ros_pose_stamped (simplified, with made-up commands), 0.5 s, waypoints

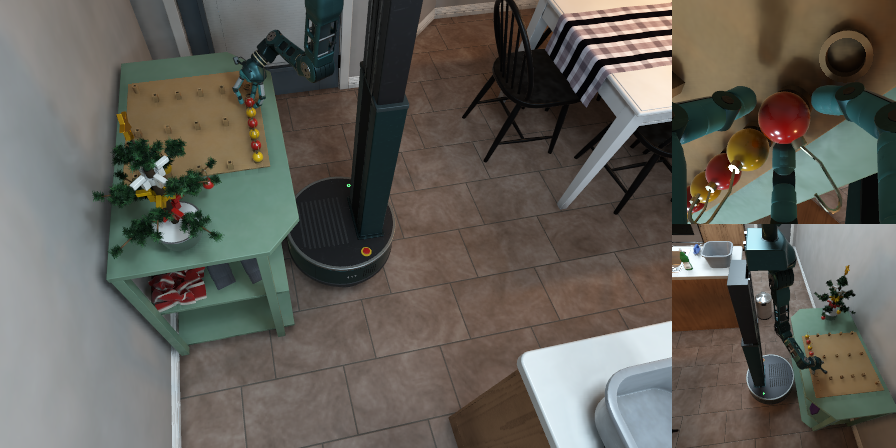R 329 -208 857, 27 22 -94, -95 -12 -30, 45, tips 0 -31 152, 27 16 152, -27 15 152. Base. Camera 288 1121 2048, -12 -52 -85, -98 20 2
pose: {position: {x: 0.3290, y: -0.2083, z: 0.8573}, orientation: {x: -0.749, y: 0.639, z: -0.032, w: 0.171}}
gripper: {position: 0.0454}
thumb: {thumb_x: 0.0000, thumb_y: -0.0310, thumb_z: 0.1521}
index: {index_x: 0.0269, index_y: 0.0155, index_z: 0.1524}
middle: {middle_x: -0.0268, middle_y: 0.0155, middle_z: 0.1522}
base: {forward: 0.0000, left: 0.0000, turn_left: 0.000}

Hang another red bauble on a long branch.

pose: {position: {x: 0.3328, y: -0.2106, z: 0.8569}, orientation: {x: -0.661, y: 0.715, z: 0.211, w: 0.085}}
gripper: {position: 0.0456}
thumb: {thumb_x: 0.0000, thumb_y: -0.0306, thumb_z: 0.1521}
index: {index_x: 0.0269, index_y: 0.0152, index_z: 0.1523}
middle: {middle_x: -0.0261, middle_y: 0.0155, middle_z: 0.1522}
